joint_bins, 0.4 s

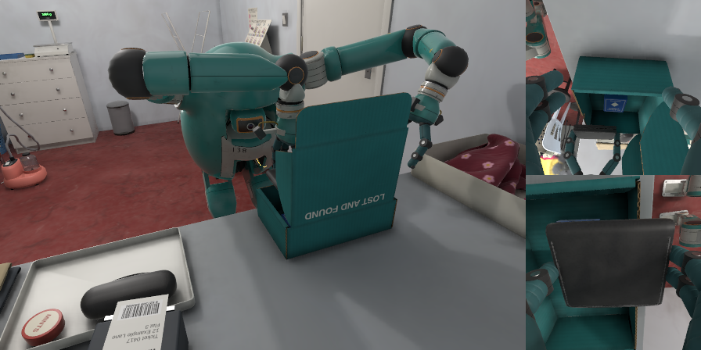R joints 127 46 -82 104 -76 85 86, 450 -8 894, -1 0 -100, -100 1 1, 103, tips 0 -62 146, 12 58 147, -12 58 147. L joints 113 96 -83 105 -51 69 28, 488 264 915, 0 -49 -87, 100 1 0, 96, tips 0 58 146, 12 -56 147, -12 -56 147. Torso joints 365. Base. Camera 1058 -284 1238, -84 29 -46, 34 94 -4

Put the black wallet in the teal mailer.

132 70 127 46 125 133 105 178 128 128 128 128 128 128 128 128 128 128 128 128 128 128 128 128 194 128 128 128 128 128 128 128 128 128 128 128 128 128
